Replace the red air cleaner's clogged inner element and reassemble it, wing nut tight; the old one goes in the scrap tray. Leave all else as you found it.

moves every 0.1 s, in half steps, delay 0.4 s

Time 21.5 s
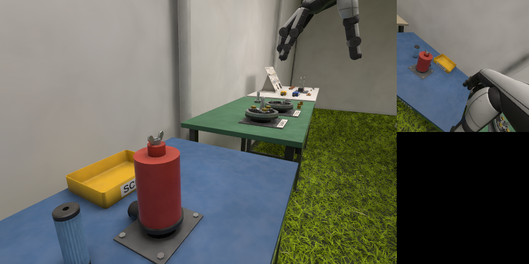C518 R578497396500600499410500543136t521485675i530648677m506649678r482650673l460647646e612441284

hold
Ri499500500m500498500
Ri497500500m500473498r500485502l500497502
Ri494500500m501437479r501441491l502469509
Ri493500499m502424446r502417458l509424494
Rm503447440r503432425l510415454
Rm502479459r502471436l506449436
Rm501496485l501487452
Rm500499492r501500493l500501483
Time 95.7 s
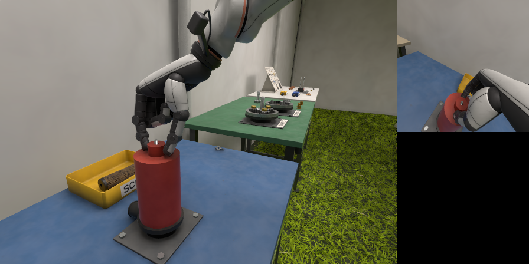C518 R481544354490597480411500546025t521535677i521599678m509563591r486560581l469559573e595444298

R506436513500502500500t500498500m500500503l501498504
R520442541501510498500t500501500m500500502r499500503l500500502
R530464568502518497500t500503500l500500501
R537488588501518498500m500500501r500500501
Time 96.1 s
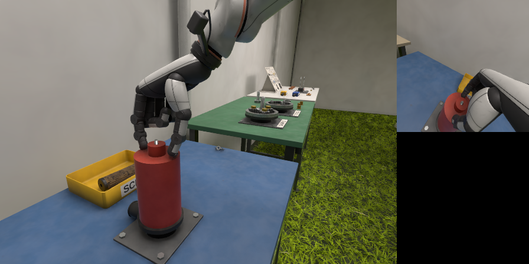C518 R481542354490597480411500546037t521525677i521604678m509562603r486557591l469556581e596443297

R537504593499518497500
R536516585500522496500
R531518571503526495500
R529520563505530496500
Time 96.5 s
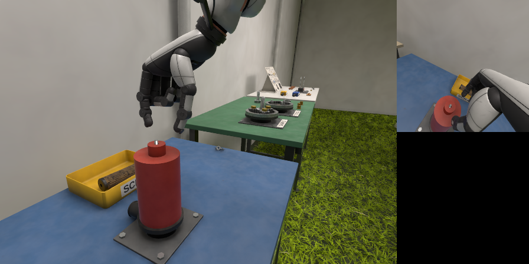C518 R485532365489598482416500554038t521525677i521607678m509561605r486557594l469555584e597443298

R528522564505534496500
R531528575504538493500
R535534584504536493500
R536536590504536493500
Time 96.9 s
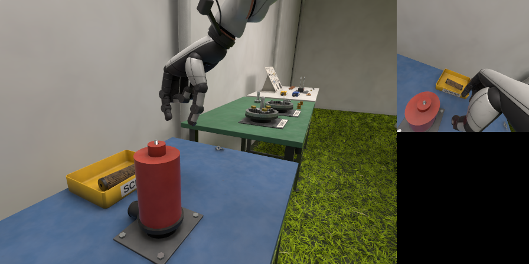C518 R492536383489598483427503568038t521525677i521607678m509561605r486557594l470555584e595444303

R537534588504536493500
R537534588506536494500
R537534588506538494500
R536536590504538493500
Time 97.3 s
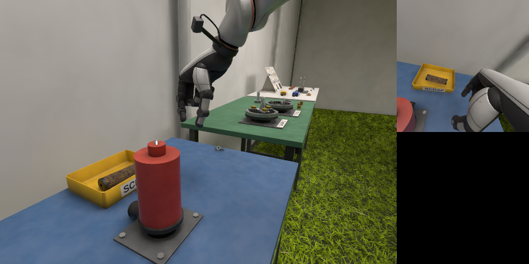C518 R499543401489599487448505585038t521525677i521607678m509561605r486557594l470555584e591447309

R536536590504536493500
R538536591506536494500
R538536591507538492500
R536534590505538491500
